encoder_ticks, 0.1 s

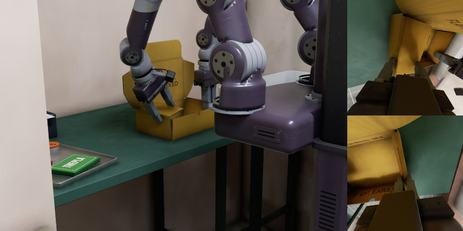R joints -12 25 20 107 0 28 11, 413 -115 62, -1 -1 -100, 3 -100 1, 12. L joints 4 17 34 102 52 42 -46, 408 97 87, 1 -53 -85, 3 -85 53, 57. Torso joints 656. Base. Camera -617 1068 443, 69 -68 -26, -71 -71 -1
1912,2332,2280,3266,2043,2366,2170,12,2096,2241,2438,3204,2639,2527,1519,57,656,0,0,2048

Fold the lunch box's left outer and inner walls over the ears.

1911,2334,2280,3264,2043,2366,2170,9,2065,2240,2429,3215,2603,2477,1572,53,656,0,0,2048
